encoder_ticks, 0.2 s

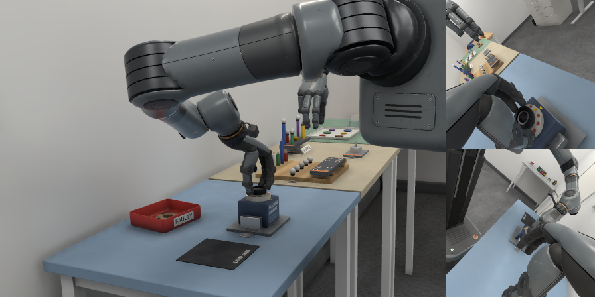R joints 28 68 -13 102 113 -99 -72, 487 -307 212, 0 2 -100, -27 96 2, 72, tips 16 2 124, 28 91 125, 6 91 125, -13 40 66. L joints 68 51 -83 94 -72 40 134, 468 -23 98, 0 -1 -100, -4 100 -1, 42, tips 17 -17 123, 26 -75 125, 6 -76 125, -13 -40 66. Torso joints 728. Base. Camera -289 897 420, 67 -72 -19, -73 -68 -4
2368,2825,1901,3203,3335,927,1228,72,16,2,124,28,91,125,6,91,125,-13,40,66,2816,2628,1099,3120,1228,2503,3568,42,17,-17,123,26,-75,125,6,-76,125,-13,-40,66,728,0,0,2048

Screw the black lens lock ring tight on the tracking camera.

2369,2825,1900,3203,3335,927,1229,73,16,1,124,28,91,125,6,91,125,-13,40,66,2808,2617,1109,3103,1250,2528,3513,37,17,-22,123,26,-73,124,6,-73,124,-13,-40,66,727,0,0,2048
